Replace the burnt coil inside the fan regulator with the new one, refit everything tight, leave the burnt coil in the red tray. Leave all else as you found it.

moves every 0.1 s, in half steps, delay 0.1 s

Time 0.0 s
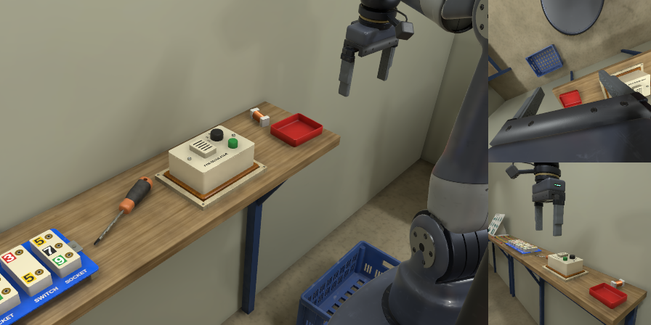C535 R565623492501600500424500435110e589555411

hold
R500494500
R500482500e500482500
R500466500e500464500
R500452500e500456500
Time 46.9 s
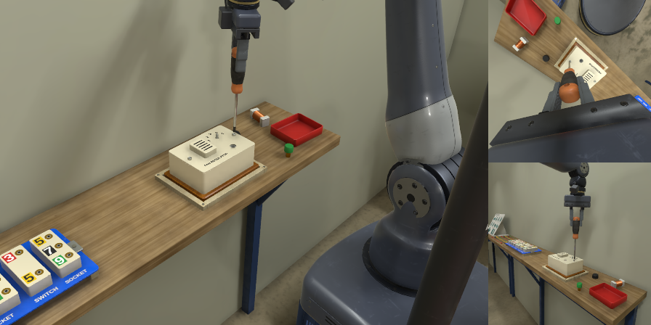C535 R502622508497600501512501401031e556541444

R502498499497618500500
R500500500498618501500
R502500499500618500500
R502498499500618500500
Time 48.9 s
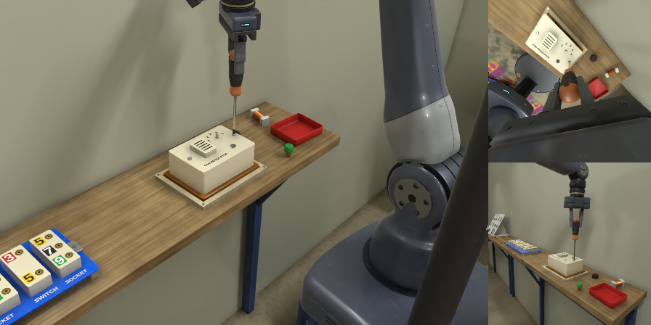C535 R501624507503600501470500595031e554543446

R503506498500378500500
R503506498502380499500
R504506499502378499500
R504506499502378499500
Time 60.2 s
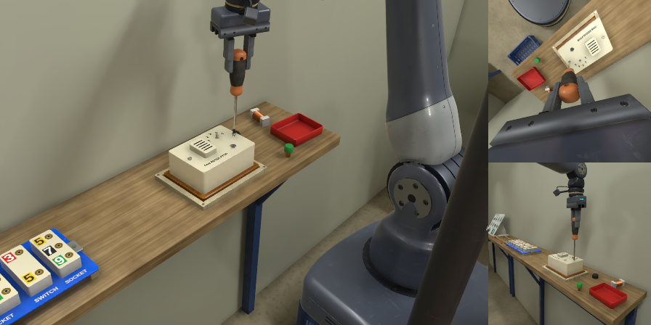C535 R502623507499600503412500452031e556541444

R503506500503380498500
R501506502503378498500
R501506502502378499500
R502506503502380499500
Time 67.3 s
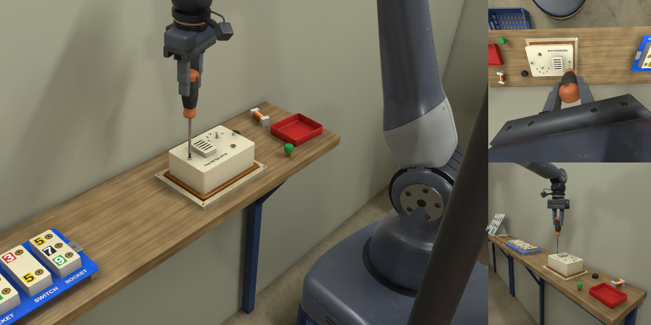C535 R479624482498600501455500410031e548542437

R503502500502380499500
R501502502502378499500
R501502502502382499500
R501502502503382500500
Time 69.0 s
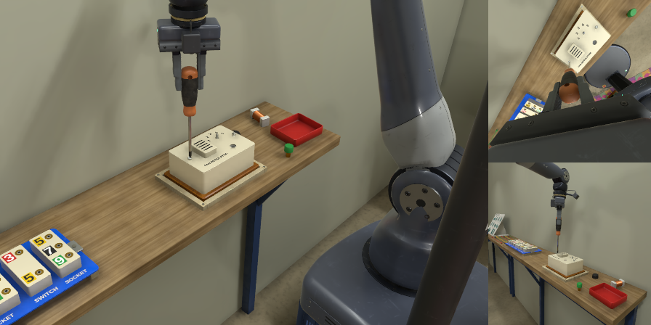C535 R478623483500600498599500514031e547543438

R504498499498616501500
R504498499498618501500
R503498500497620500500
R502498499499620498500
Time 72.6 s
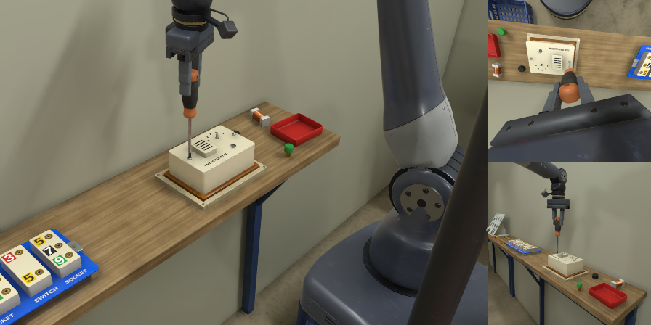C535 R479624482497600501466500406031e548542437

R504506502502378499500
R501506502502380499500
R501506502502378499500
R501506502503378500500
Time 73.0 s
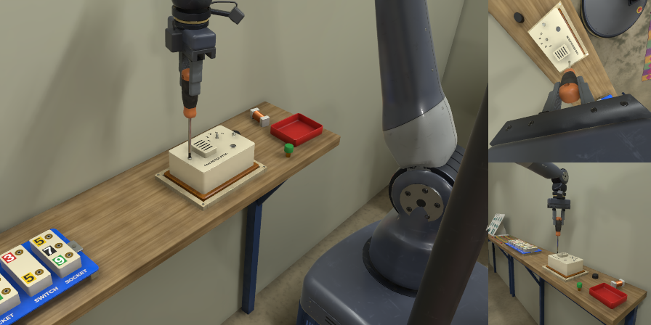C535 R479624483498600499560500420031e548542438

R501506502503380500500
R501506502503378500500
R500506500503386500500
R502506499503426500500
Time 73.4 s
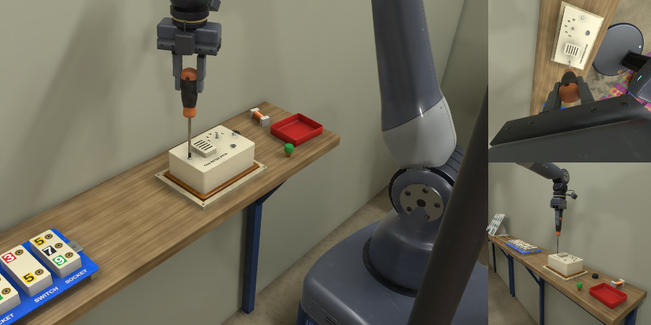C535 R478624483500600497600500496031e547543439

hold
hold
R501506502
R501504502
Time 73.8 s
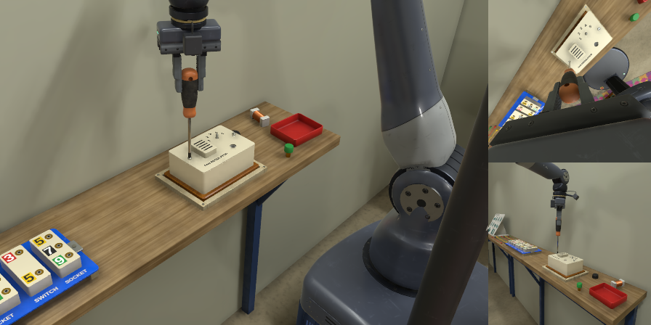C535 R478624483500600498596500528031e546543439

R501496502
R503490500500506500500
R503488500500548500500
R504492499500594500500
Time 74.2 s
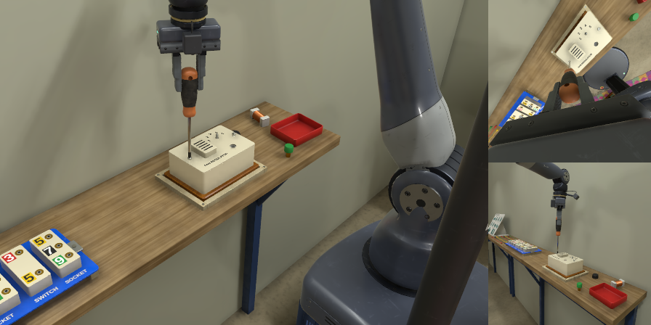C535 R478623483500600498596500527031e547543439

R504496499500616500500
R504498499500618500500
R504500499497618500500
R503500498497618500500
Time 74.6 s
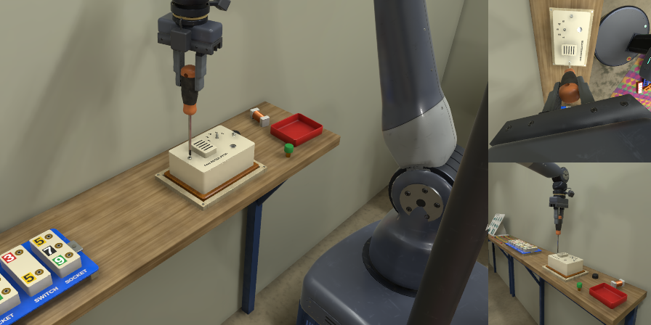C535 R479622483499600499587500451031e548542438

R502498499498620501500
R502498499500618500500
R502498499499620498500
R502498499497620500500
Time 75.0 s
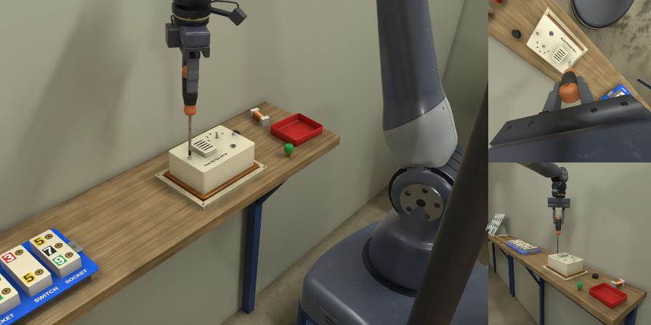C535 R479622483498600500518500402031e548542437

R502498499498618501500
R503498498500618500500
R502498499500618500500
R502498499498620501500
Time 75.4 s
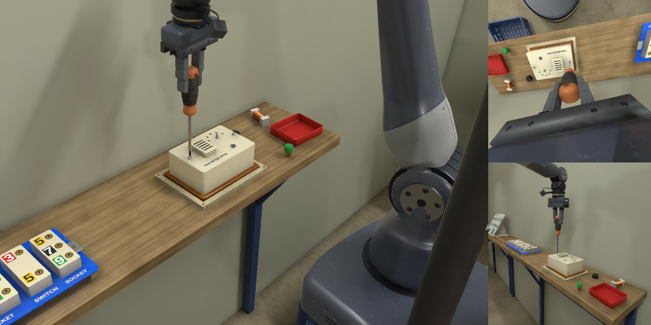C535 R479622483498600501444500417031e548542437

R502500499498618501500
R500500500497618500500
R500498500497618500500
R501498502500620500500
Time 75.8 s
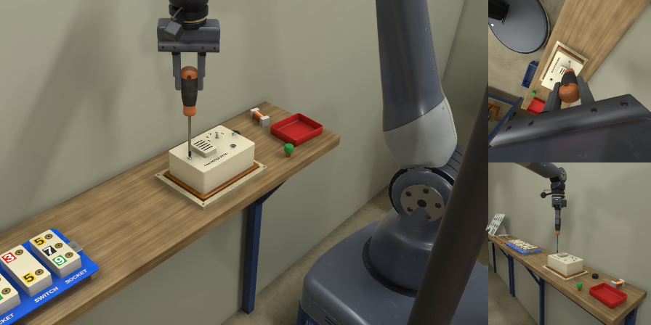C535 R478623482500600502400500502031e548542437

R503498500500620500500
R501498502500620500500
R501498502498618501500
R501500502498610501500
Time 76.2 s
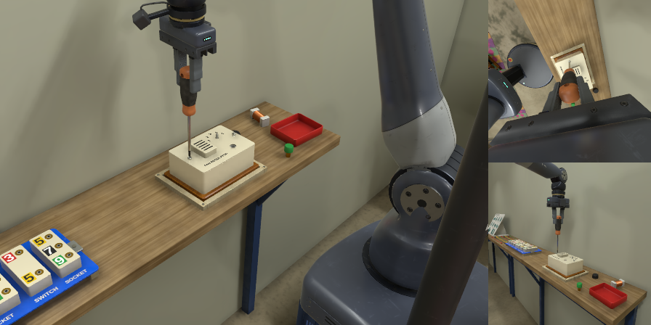C535 R478622482502600501439500579031e547543437

R503506500500570500500
R503514500500516500500
R502510499500456500500
R502506499501408502500
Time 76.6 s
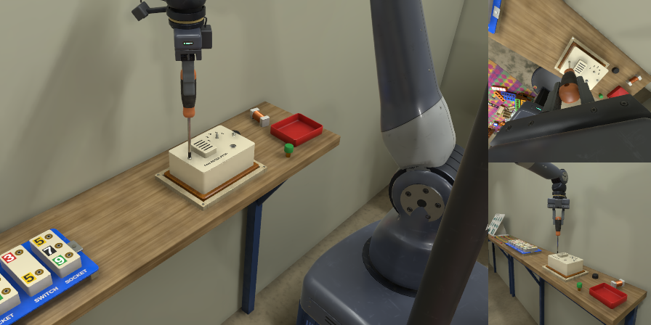C535 R478624483502600500485500599031e546543438

R502504499503384500500
R502504499501378502500
R503504500500380500500
R503504500500380500500
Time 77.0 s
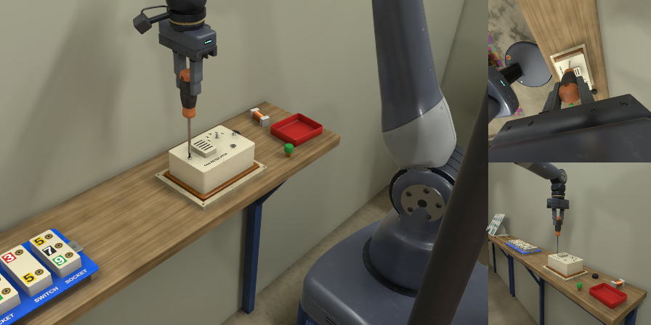C535 R478624482501600502421500561031e547543437

R504504499501376502500
R504504499501378502500
R503504500502380499500
R503504500502380499500
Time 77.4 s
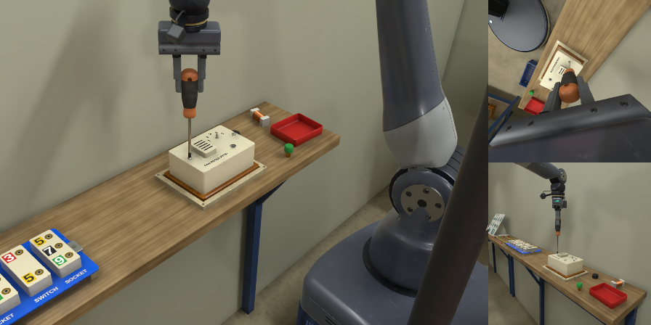C535 R479624482499600502403500477031e548542437

R503504500502378499500
R504504502500376500500
R504504502500380500500
R503504500502380499500
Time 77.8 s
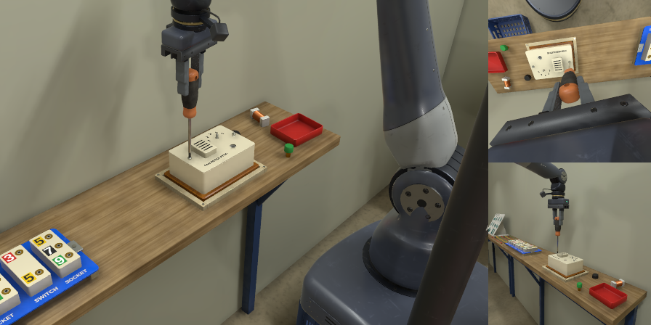C535 R479624482498600501456500410031e548542437

R503504500503378500500
R501504502502378499500
R501504502502380499500
R501504502503380500500
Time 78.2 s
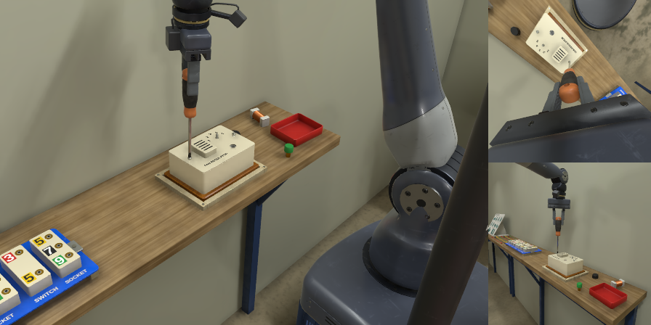C535 R479624483497600499532500405031e548542438

R503504500503380500500
R501504502503378500500
R501504502502380499500
R501504502502388499500
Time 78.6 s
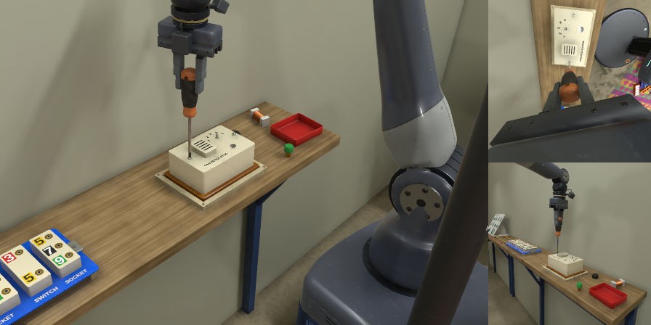C535 R479624483499600498597500476031e547543438

R503504500503428500500
hold
hold
hold
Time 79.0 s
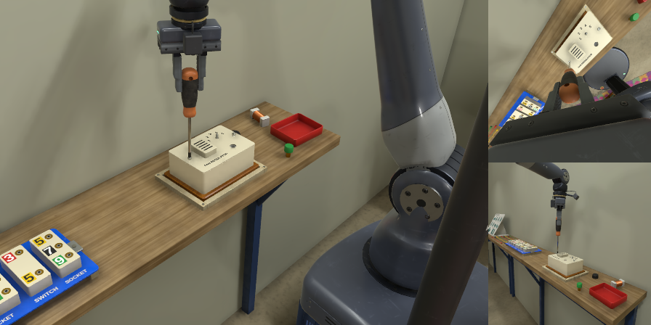C535 R479624483500600498596501528031e547543439

R501496502
R501490502500506500500
R503488500500548500500
R504492499500592500500
R504496499500612500500
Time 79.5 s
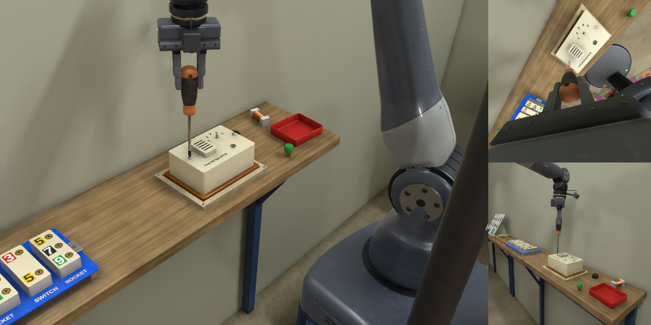C535 R478622483500600498599500513031e547543438

R504500499499618498500
R503500498497620500500
R502498499498620501500
R503498498500618500500
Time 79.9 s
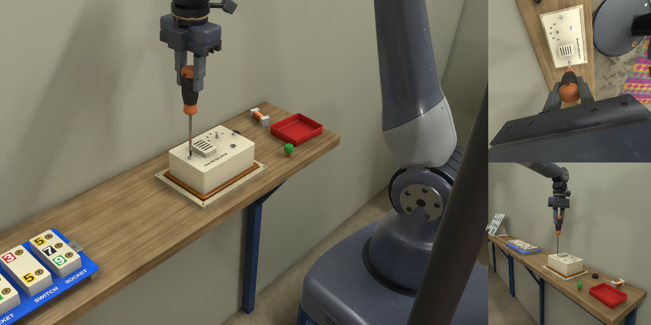C535 R479622483499600499574500433031e548542438

R503498498499618498500
R502498499498618501500
R502498499498620501500
R502498499498618501500
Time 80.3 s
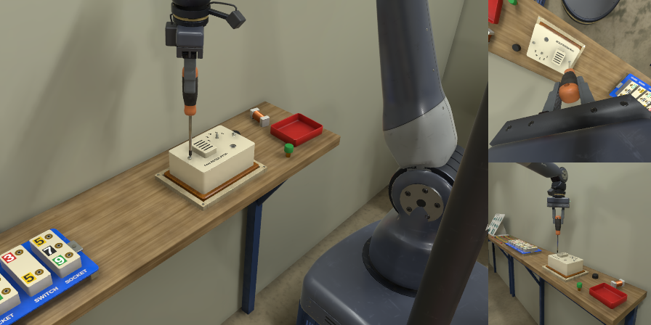C535 R479622483498600500495500400031e549542437

R502498499497620500500
R502498499497618500500
R502498499500618500500
R502498499500620500500
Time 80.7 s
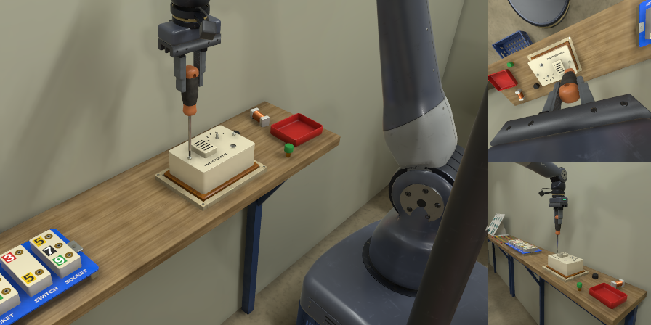C535 R479622482499600501420500440031e548542437

R500498500498618501500
R501500502498620501500
R501498502499618498500
R501498502499618498500
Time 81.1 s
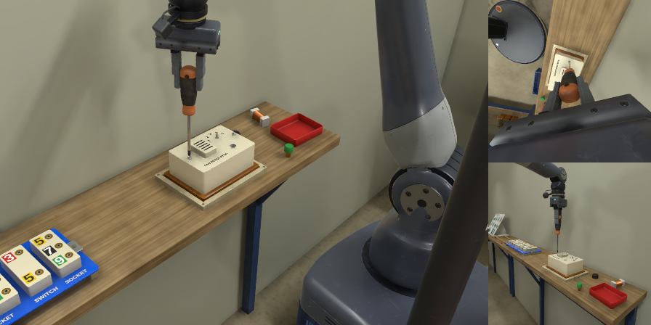C535 R478622482500600502401500514031e548542437

R501500502498620501500
R501500502498620501500
R503498500500610500500
R503506500500570500500
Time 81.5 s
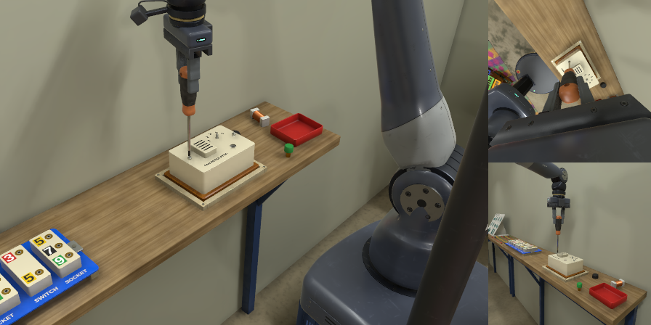C535 R478622483502600501448500585031e546543438

R502512499500520500500
R502510499500456500500
R502506499501406502500
R502504499501384502500
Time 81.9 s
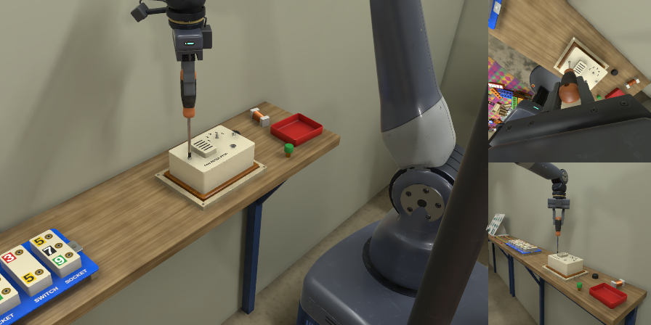C535 R478624483502600500474500596031e546543438

R502504499501378502500
R503504500501380502500
R504504499501378502500
R503504500502380499500
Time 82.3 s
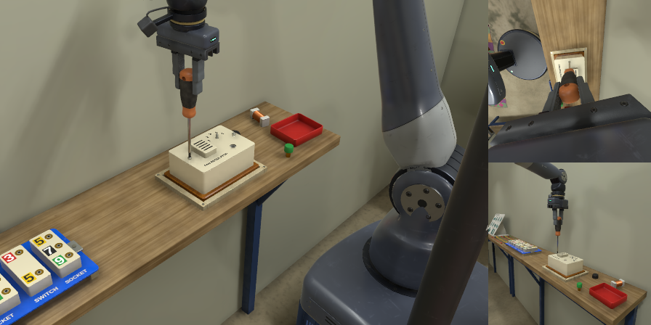C535 R478624482501600502409500542031e547542437

R503504500502380499500
R503504500502378499500
R506504501501378502500
R504504502500378500500
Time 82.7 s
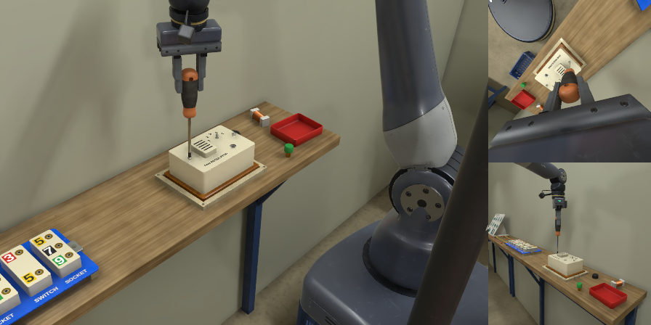C535 R478624482499600502405500467031e548542437

R503504500502378499500
R503504500502376499500
R503504500503378500500
R504504502502378499500
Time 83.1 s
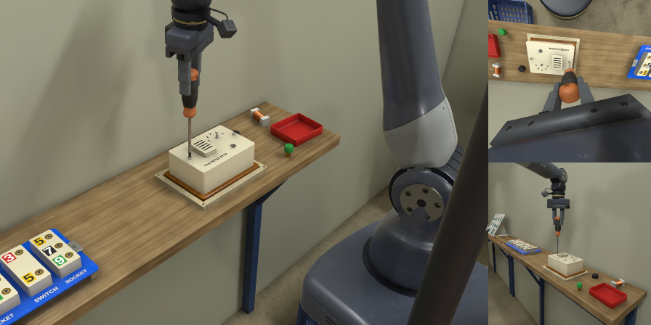C535 R479624482498600501466500406031e548542437

R501504502502378499500
R501504502502378499500
R501504502503378500500
R501504502503380500500
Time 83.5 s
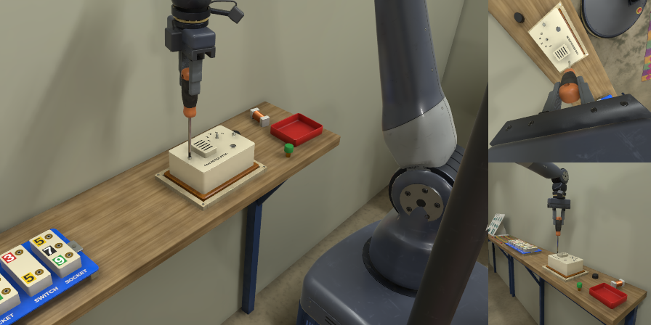C535 R479624483498600499561500421031e548542438

R501504502503378500500
R501504502503378500500
R501504502503386500500
R501504502503428500500
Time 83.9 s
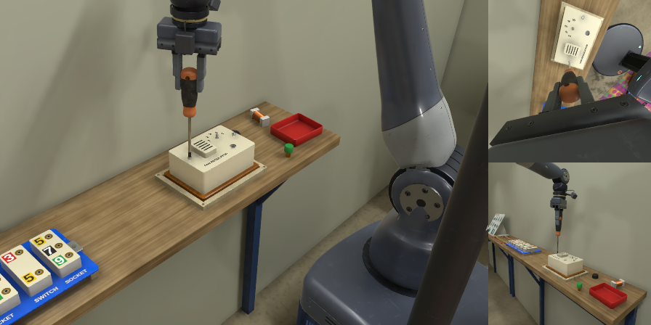C535 R479624483500600498600500497031e547543439

R501504502502472499500
hold
R503504500
hold
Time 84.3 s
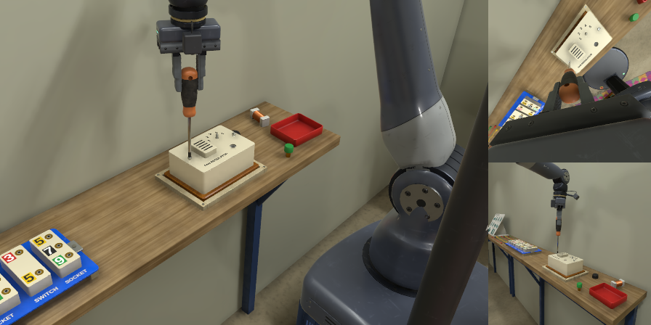C535 R478624483501600497596500528031e546543439

R503496500
R503490500500506500500
R503488500500548500500
R504494499500592500500
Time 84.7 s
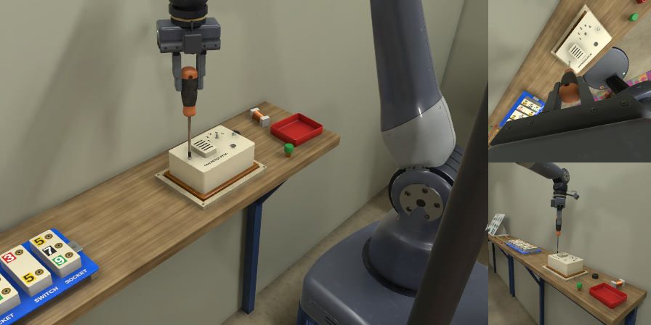C535 R478623483501600498597500526031e547543439

R504498499500614500500
R504498499500620500500
R503498498498618501500
R503498498497618500500
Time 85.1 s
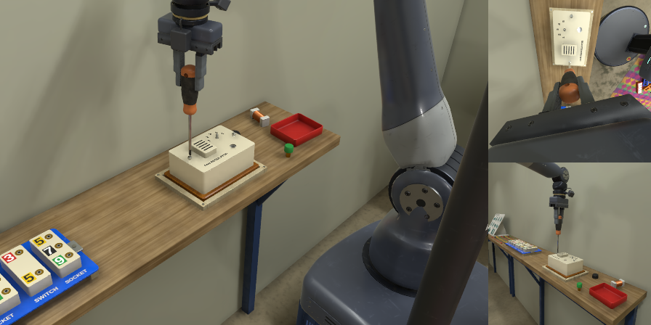C535 R479622483499600499592500461031e548542438

R502498499497618500500
R502498499500618500500
R502498499500620500500
R502498499498620501500
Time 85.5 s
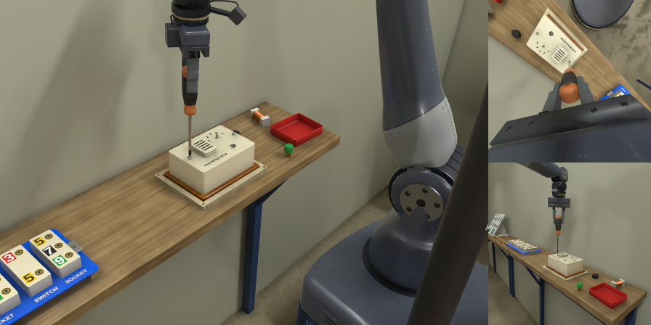C535 R479622483498600499529500404031e548542437

R502500499498618501500
R503498498497618500500
R502498499497620500500
R502498499498620501500
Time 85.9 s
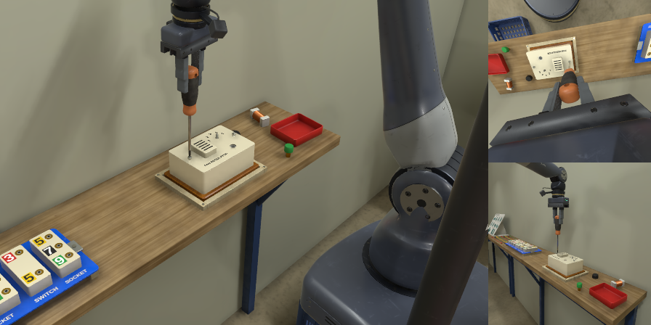C535 R479622482498600501435500424031e549542437

R500498500500620500500
R500498500500618500500
R501500502498618501500
R503498500498618501500
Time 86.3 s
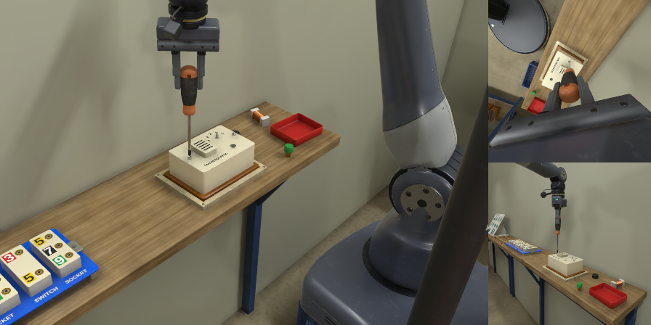C535 R478622482500600502400500492031e548542437

R501498502497618500500
R501498502499618498500
R501500502500620500500
R503500500500610500500
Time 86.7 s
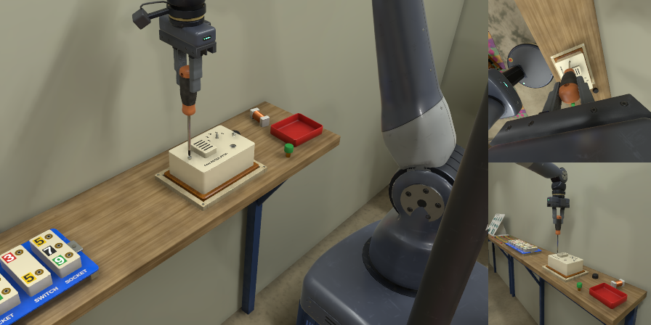C535 R478622483502600501439500579031e546543438

R503506500498568501500
R503512500500516500500
R502510499500456500500
R502508499501406502500
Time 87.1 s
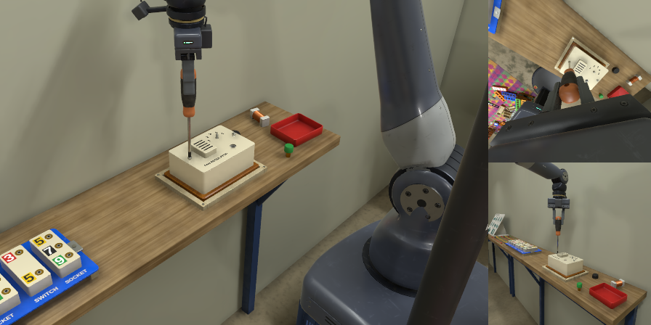C535 R478623483502600500485500599031e546543438

R502506499501384502500
R502506499501380502500
R502506499503380500500
R504506499503380500500
